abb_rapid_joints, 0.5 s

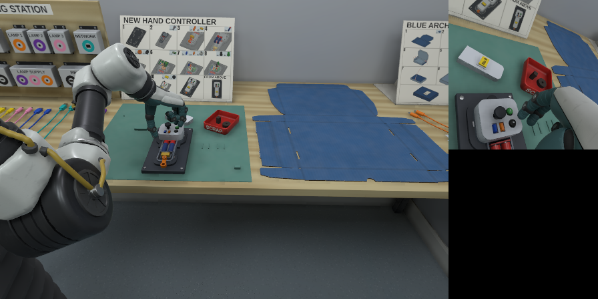R joints -4 20 107 -10 -79 55, 397 -402 77, 0 0 -100, 65 -76 0, 63, tips 15 8 124, 24 86 125, 6 86 125, -10 40 66, -22 39 60. Torso joints 413. Base. Camera -224 -463 458, 79 -12 -60, -14 -99 1
MoveAbsJ [-4.4,20.5,107.0,-9.7,-79.4,55.4], vmax, fine, tool0;
g_MoveTo 63.1;
Set_thumb [14.8,7.9,124.0];
Set_index [23.9,85.9,125.5];
Set_middle [6.5,86.1,125.2];
Set_ring [-10.1,40.2,66.0];
Set_little [-21.5,38.7,59.8];
Set_torso [412.5];
Set_base [0.0,0.0,0.0];

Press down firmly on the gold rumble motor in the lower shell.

MoveAbsJ [-2.1,14.5,105.5,-20.6,-90.9,70.2], vmax, fine, tool0;
g_MoveTo 62.6;
Set_thumb [14.7,7.4,123.9];
Set_index [23.9,85.7,125.5];
Set_middle [6.5,85.9,125.2];
Set_ring [-10.1,40.2,65.6];
Set_little [-21.3,38.7,59.9];
